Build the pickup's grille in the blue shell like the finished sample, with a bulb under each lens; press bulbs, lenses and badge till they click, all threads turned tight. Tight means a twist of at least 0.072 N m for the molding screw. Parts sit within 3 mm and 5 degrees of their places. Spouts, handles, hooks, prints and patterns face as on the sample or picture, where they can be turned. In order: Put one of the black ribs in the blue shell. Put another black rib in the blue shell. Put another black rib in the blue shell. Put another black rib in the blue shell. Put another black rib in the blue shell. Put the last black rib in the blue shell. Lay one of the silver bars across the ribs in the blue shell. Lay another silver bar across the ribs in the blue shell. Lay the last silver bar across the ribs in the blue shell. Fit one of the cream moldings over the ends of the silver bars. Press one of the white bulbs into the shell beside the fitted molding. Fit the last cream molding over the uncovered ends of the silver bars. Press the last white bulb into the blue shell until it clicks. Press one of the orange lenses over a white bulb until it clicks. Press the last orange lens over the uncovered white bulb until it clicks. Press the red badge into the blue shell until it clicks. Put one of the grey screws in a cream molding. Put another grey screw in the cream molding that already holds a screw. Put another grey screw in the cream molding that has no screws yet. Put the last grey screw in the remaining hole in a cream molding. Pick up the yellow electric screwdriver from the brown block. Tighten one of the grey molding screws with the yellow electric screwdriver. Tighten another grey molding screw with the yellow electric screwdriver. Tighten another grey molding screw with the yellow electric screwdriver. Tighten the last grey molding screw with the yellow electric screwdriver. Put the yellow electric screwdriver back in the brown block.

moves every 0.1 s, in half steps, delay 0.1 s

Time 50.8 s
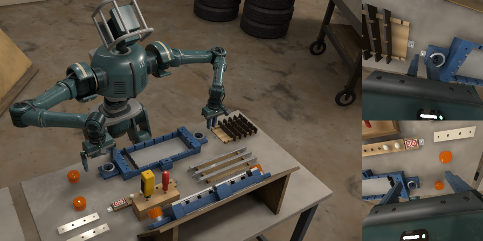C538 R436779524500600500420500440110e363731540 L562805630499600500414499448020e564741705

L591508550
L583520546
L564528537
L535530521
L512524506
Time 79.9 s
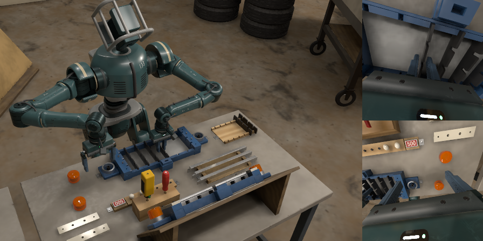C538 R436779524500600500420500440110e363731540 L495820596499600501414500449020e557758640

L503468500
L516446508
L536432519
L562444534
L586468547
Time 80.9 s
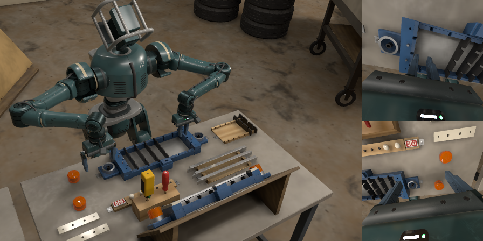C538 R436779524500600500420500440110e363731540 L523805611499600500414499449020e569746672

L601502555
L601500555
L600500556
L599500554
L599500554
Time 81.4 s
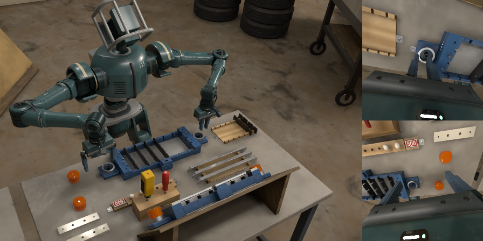C538 R436779524500600500420500440110e363731540 L550805625499600500414499449020e566742699

L600500556
L600500556
L599500554
L599500554
L599502554
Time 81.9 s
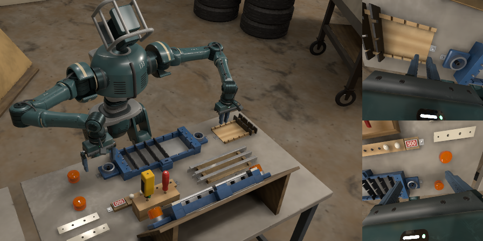C538 R436779524500600500420500440110e363731540 L577805639499600500414499449020e561739712

L599504554
L591514550
L579524544
L550532528
L523530511
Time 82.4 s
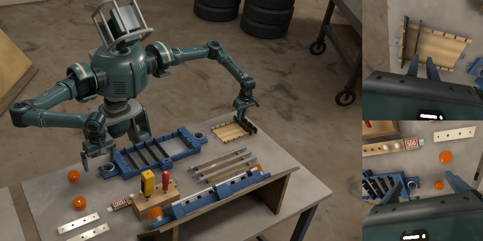C538 R436779524500600500420500440110e363731540 L602808652499600500414499449020e560739714

L506520501
hold
hold
hold
hold
L500510500
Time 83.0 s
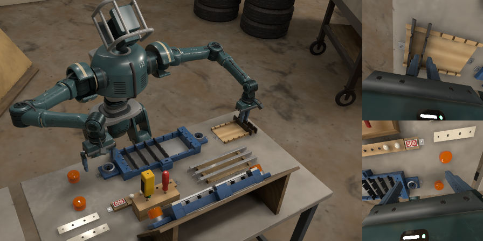C538 R436779524500600500420500440110e363731540 L605812654500600500414500449020e561740713

L500522500
L500534500e505500494
L502540499500500500495e505502489
L500532497e504502492
L500522500
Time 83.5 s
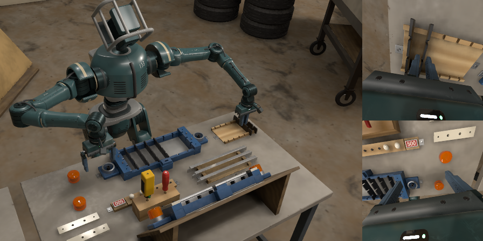C538 R436778524500600500420500440110e363731540 L605820654500600500414500449015e561741711

L502508499
hold
hold
L500500500500500500485
hold
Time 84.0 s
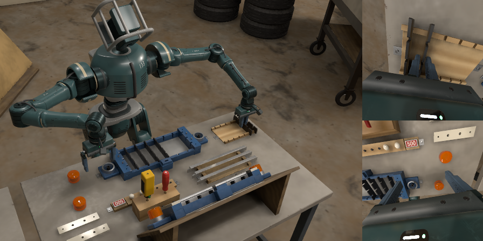C538 R436779524500600500420500440110e363731540 L605821653500600500414500449009e562741710

hold
hold
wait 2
L500486500
L497468500
L483444490
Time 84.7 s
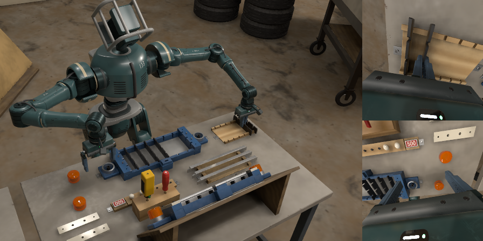C538 R436779524500600500420500440110e363731540 L605821653500600500414500449004e562741710

L464432481498500501500
L438438466
L417458457
L404476449
L402486447
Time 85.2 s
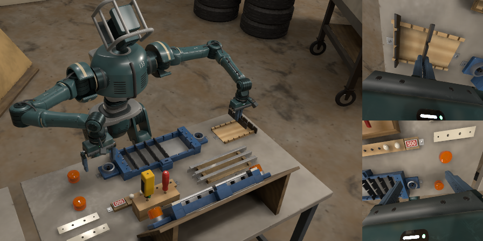C538 R436779524500600500420500440110e363731540 L590806646500600499414500449004e560738714

L400494447
L400498447501500502500
L401500446
L401500446e522504452
L401500446500500500500
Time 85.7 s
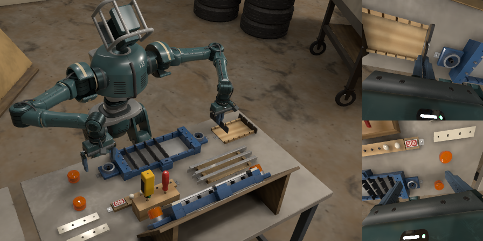C538 R436779524500600500420500440110e363731540 L563804632500600500414500449004e564740706

L401498446
L401500446
L401500446
L400500447
L400500447
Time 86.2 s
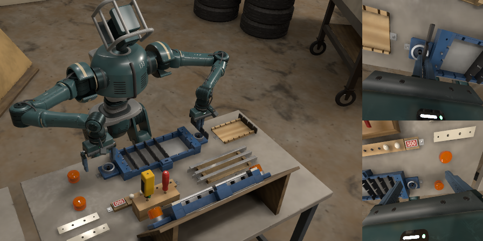C538 R436779524500600500420500440110e363731540 L540804620500600500414500449004e568743690

L401502446e501512388
L401504446
L406514449
L420524457
L450530475
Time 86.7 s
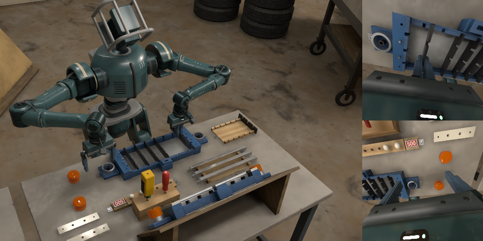C538 R436779524500600500420500440110e363731540 L513805607500600500414500449004e567748660

L480528490
L496518498
L500508500
hold
hold
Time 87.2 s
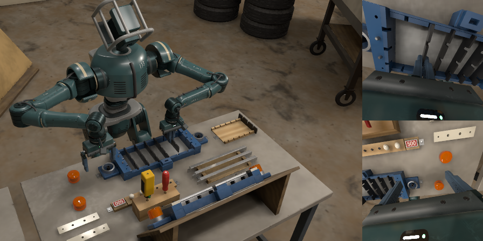C538 R436779524500600500420500440110e363731540 L507811603499600500414500449004e564752653

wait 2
L502504499
L500508497
L500512497
L499512498
L500512500
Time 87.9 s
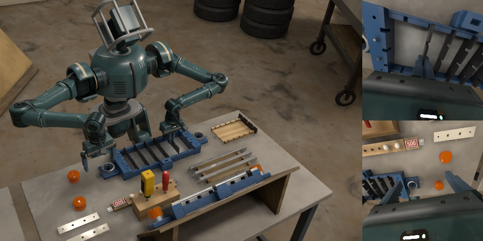C538 R436779524500600500420500440110e363731540 L507812603499600500414500449004e564753653

L500512500
L500512500
L500510500
L500510500
L500512500
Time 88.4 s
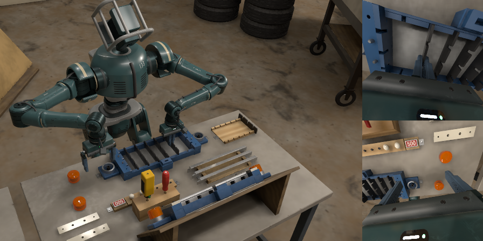C538 R436779524500600500420500440110e363731540 L507815603499600500414500449004e563754653

L500512500
L500512500
L500512500
L500512500
L500510500
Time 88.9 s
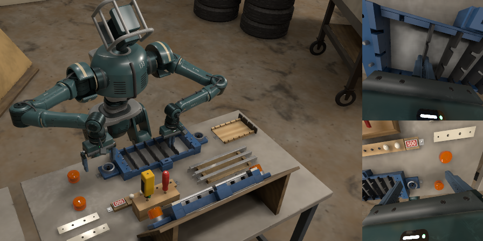C538 R436779524500600500420500440110e363731540 L507819603499600500414499449004e563756653

hold
hold
L500500500
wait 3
L500500500500500500516
hold
hold
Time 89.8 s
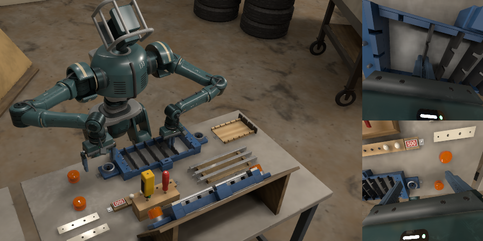C538 R436779524500600500420500440110e363731540 L507819603499600500414499449010e563757653

hold
L500498500
L500486500
L504470502
L514448509
